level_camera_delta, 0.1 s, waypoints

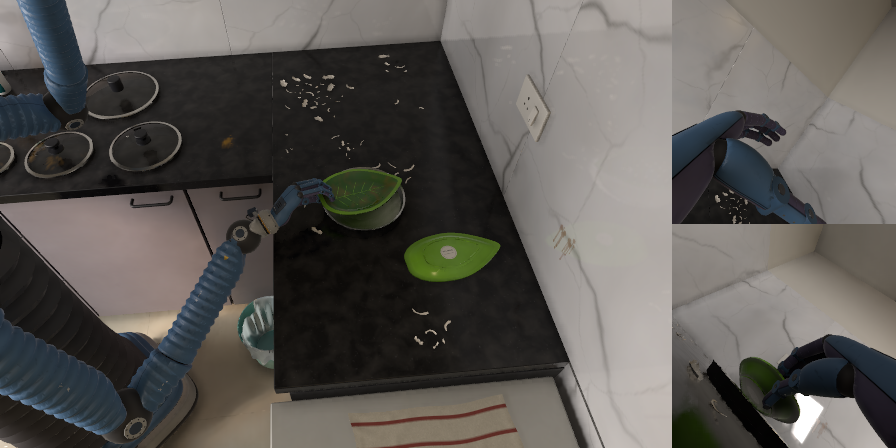R -49 930 794, 84 40 36, 30 -90 30, 15, tips 15 28 144, 21 60 142, 7 56 143, -11 56 140. L -371 387 1006, 99 15 -3, -5 14 -99, 116, tips 15 27 139, 23 -111 142, 6 -111 142, -11 -112 137. Camera 1895, -2 80 61, 100 2 0

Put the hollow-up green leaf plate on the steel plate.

R500500501500500500503t500500500i501503500m501504501r500504500 L500500500500500500500
